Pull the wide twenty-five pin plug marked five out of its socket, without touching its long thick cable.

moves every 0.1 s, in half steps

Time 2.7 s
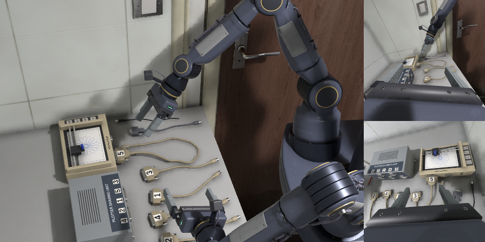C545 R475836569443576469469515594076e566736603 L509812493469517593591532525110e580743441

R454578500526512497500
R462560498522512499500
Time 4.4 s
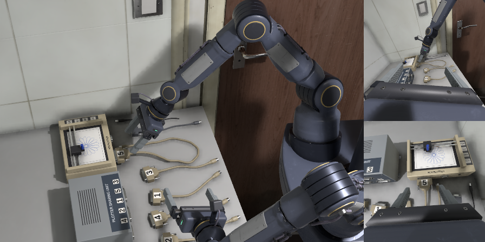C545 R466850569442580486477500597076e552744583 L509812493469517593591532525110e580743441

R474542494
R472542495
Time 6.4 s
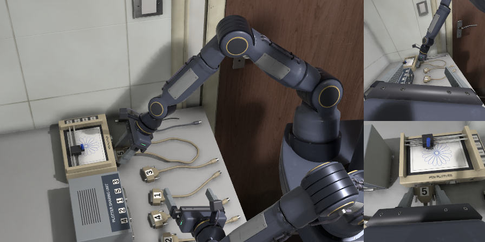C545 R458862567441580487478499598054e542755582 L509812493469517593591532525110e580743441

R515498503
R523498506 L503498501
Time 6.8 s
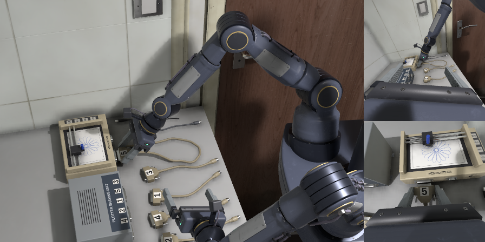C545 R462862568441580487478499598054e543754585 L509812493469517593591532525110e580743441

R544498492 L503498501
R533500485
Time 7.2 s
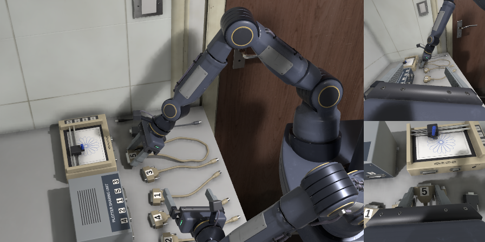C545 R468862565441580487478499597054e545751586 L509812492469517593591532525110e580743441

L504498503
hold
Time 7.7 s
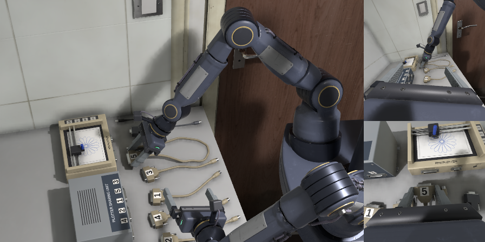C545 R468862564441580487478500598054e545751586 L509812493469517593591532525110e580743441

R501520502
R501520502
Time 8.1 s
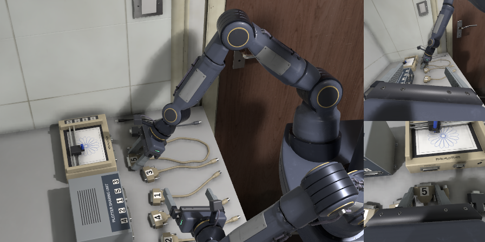C545 R468867564441580487478500598054e543754588 L509812493469517593591532525110e580743441

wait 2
R503500501500500500510
R503500501500500500507
hold
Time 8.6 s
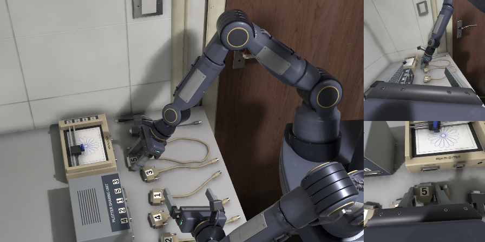C545 R468867564441580487478500597054e543754588 L509812493469517593591532525110e580743441

hold
hold
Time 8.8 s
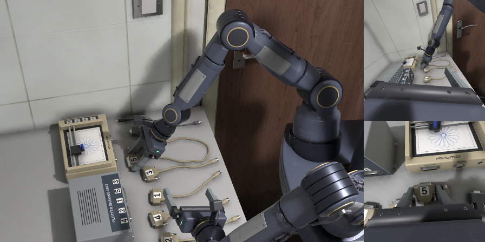C545 R468867564441580487478500597061e543754588 L509812493469517593591532525110e580743441

R500498500
R500496500
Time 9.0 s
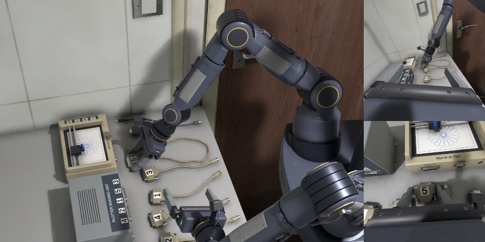C545 R468867564441580487478500597061e543754588 L509812493469517593591532525110e580743441

R503482501
R505462502
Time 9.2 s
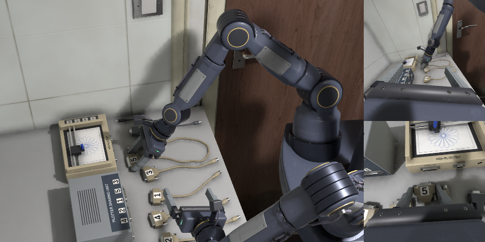C545 R468866564441580487478500598061e544753587 L509812493469517593591532525110e580743441

R513438502
R522422506500500500519
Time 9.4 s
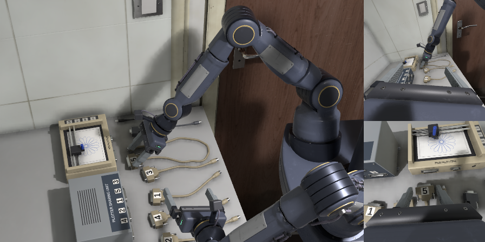C545 R469859564441580487478500597061e548748585 L509812493469517593591532525110e580743441

R533416510
R542416511
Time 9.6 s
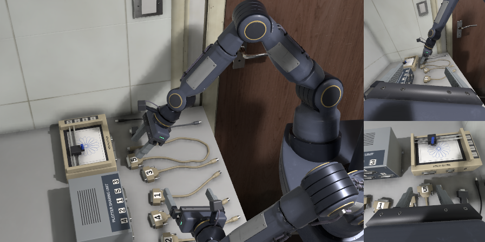C545 R473850565441580487478500597061e555741582 L509812493469517593591532525110e580743441

R540434510
R532454508
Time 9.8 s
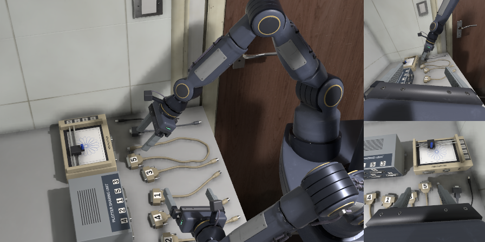C545 R477842566441580487478500597077e562736581 L509812493469517593591532525110e580743441

R519478506
hold
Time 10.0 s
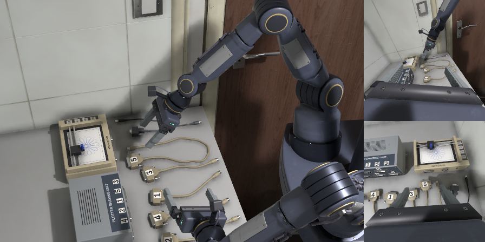C545 R479839567441580487478500597080e566734580 L509812493469517593591532525110e580743441

R501498502
hold
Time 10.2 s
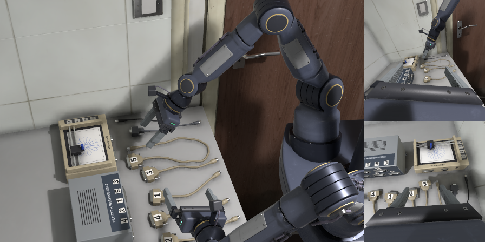C545 R479839567441580487478500597080e566734580 L509812493469517593591532525110e580743441

hold
hold
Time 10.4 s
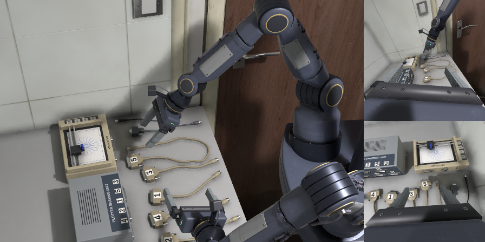C545 R479839567441580487478499597080e566734579 L509812493469517593591532525110e580743441

hold
hold
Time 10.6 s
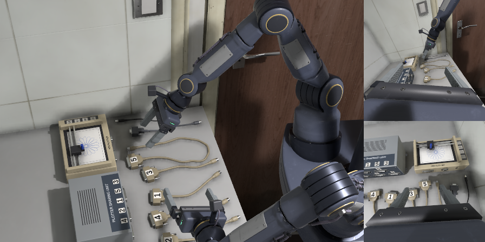C545 R479839567441580487478499597080e566734579 L509812493469517593591532525110e580743441

hold
hold
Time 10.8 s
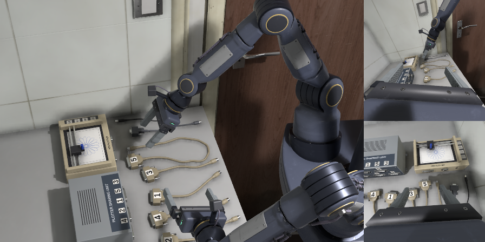C545 R479839567441580487478499597080e566734579 L509812493469517593591532525110e580743441

hold
hold
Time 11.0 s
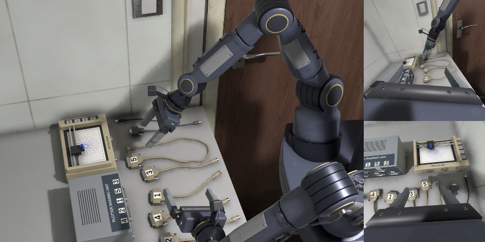C545 R479839567441580487478499597080e566734579 L509812493469517593591532525110e580743441

done
